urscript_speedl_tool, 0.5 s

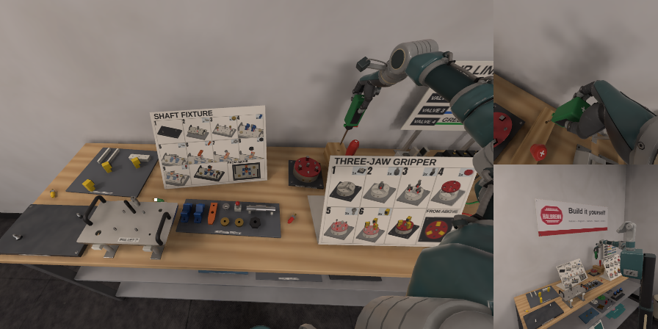R 390 376 627, -1 100 0, 5 0 100, 36, tips 15 20 124, 23 70 125, 6 70 125, -10 42 56, -22 41 51. Base. Head -20 47. Camera 664, 0 73 68, 100 0 0

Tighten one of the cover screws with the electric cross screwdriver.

speedl(in_tool([0.090, -0.060, -0.005, 0.00, -0.02, 0.56]), a=5)
rq_move(199)
set_thumb([0.000, 0.000, 0.000])
set_index([0.000, 0.000, 0.000])
set_middle([0.000, 0.000, 0.000])
set_ring([0.000, 0.000, 0.000])
set_little([0.000, 0.000, 0.000])
set_base([0.000, 0.000, 0.000])
set_head([0.00, 0.00])
